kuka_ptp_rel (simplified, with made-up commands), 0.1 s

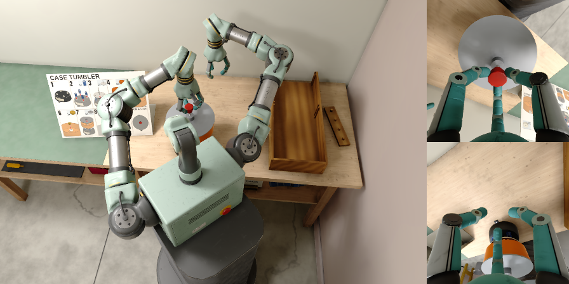R joints 121 60 -109 91 -117 121 -5, 480 -414 220, 0 0 -100, -99 12 0, 44, tips 0 -30 147, 26 15 147, -26 15 146. L joints 105 -19 -69 79 -132 138 160, 347 -192 263, 0 1 -100, -37 93 0, 30, tips 0 22 146, 21 -12 146, -19 -11 146. Torso joints 342. Base. Camera -389 191 1238, 46 -31 -83, -58 -82 -2

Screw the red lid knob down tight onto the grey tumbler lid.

R: GRIP(44.7)
L: PTP_REL {A1 -0.56, A2 -0.01, A3 -0.26, A4 0.39, A5 -0.24, A6 -0.25, A7 0.60}
L: GRIP(14.7)
